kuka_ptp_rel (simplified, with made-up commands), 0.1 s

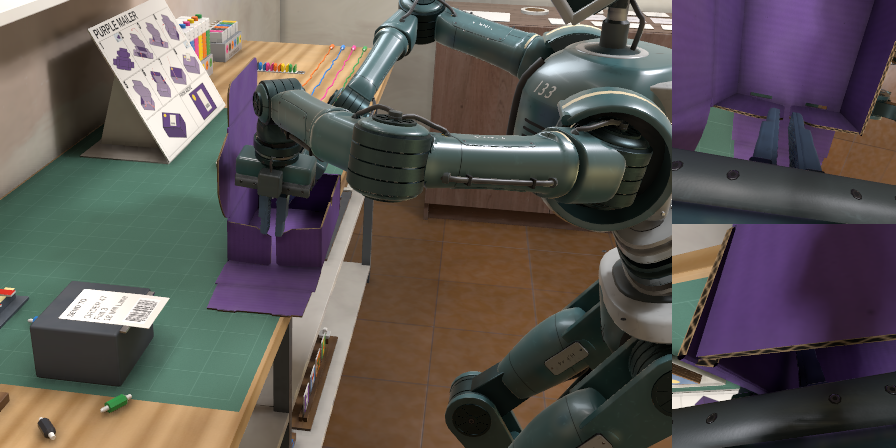R joints 105 26 -117 105 -116 69 -94, 533 -111 25, 53 -11 -84, 1 99 -12, 23. L joints 100 35 -99 94 -82 77 -33, 505 118 71, 9 -14 -99, -100 1 -9, 12. Torso joints 292. Base. Camera 232 1296 615, 13 -90 -41, -99 -16 3

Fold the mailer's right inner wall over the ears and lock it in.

R: GRIP(22.5)
L: GRIP(12.1)
